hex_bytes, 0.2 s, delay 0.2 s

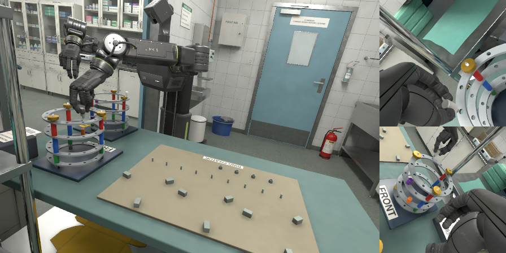R -440 141 859, 0 100 0, 19 0 -98, 30, tips 13 18 105, 20 61 105, 5 61 105, -8 34 55, -18 33 50. L -285 193 596, 0 100 0, 51 0 86, 6, tips 13 -30 104, 20 -50 105, 5 -47 104, -9 -36 47, -18 -35 43. Base. Camera 400, 4 33 94, 99 -13 0

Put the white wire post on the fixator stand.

800800800800800800A1B800800800800800800800800800800800800800800800800800800800800800FFF800800800800800800800800800800800800800800800800800800
